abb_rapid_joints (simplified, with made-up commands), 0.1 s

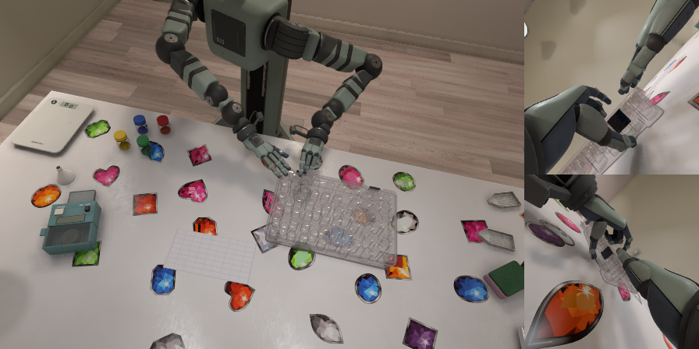R joints 88 -23 77 64 14 9 -78, 401 377 12, 7 46 -89, 26 85 46, 25, tips 47 87 62, 23 122 80, 3 129 86, -15 120 84. L joints 112 132 43 134 -20 19 -122, 391 473 47, 74 21 -64, -62 -18 -77, 46, tips 13 2 104, 13 -77 100, 5 -37 62, -9 -34 56. Torso joints 538. Camera 948 672 827, -50 -30 -81, -57 82 5
T_ROB_R: MoveAbsJ [87.5,-23.2,76.6,64.0,14.2,8.9,-78.2], v10, fine, tool0;
T_ROB_R: g_MoveTo 25.4;
T_ROB_R: Set_thumb [46.8,87.2,62.2];
T_ROB_R: Set_index [22.5,121.8,80.2];
T_ROB_R: Set_middle [3.4,128.6,85.6];
T_ROB_R: Set_ring [-14.7,120.3,83.9];
T_ROB_L: MoveAbsJ [112.4,132.1,43.2,133.9,-20.1,19.3,-122.1], v10, fine, tool0;
T_ROB_L: g_MoveTo 45.9;
T_ROB_L: Set_thumb [13.2,1.8,104.0];
T_ROB_L: Set_index [12.9,-76.9,100.5];
T_ROB_L: Set_middle [5.3,-36.6,62.4];
T_ROB_L: Set_ring [-8.7,-34.0,55.8];
Set_torso [537.8];

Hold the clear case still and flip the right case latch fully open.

T_ROB_R: MoveAbsJ [87.2,-23.1,76.6,64.1,14.2,9.1,-78.5], v30, fine, tool0;
T_ROB_R: Set_thumb [46.6,87.2,62.7];
T_ROB_R: Set_index [22.6,122.3,79.9];
T_ROB_R: Set_middle [3.3,128.7,85.4];
T_ROB_R: Set_ring [-15.4,122.7,81.0];
T_ROB_L: MoveAbsJ [112.3,132.1,43.5,134.0,-20.0,19.4,-121.9], v20, fine, tool0;
T_ROB_L: g_MoveTo 41.9;
T_ROB_L: Set_thumb [13.2,-2.2,103.0];
T_ROB_L: Set_index [12.9,-74.9,100.5];
T_ROB_L: Set_middle [5.3,-36.6,62.9];
T_ROB_L: Set_ring [-8.7,-34.0,56.0];
Set_torso [536.5];
